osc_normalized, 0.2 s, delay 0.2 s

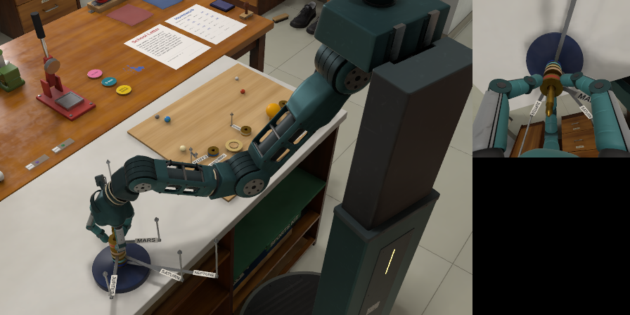R 244 526 126, 2 6 -100, -61 -79 -6, 30, tips 0 -23 151, 21 12 151, -20 12 151. Base. Camera -575 757 1167, 59 -42 -69, -57 -82 2

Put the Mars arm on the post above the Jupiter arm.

[-0.002, 0.003, -0.007, 0.000, 0.000, 0.000, 0.79, 0.000, 0.000, 0.000, 0.000, 0.000, 0.000, 0.000, 0.000, 0.000, 0.000, 0.000, 0.000]
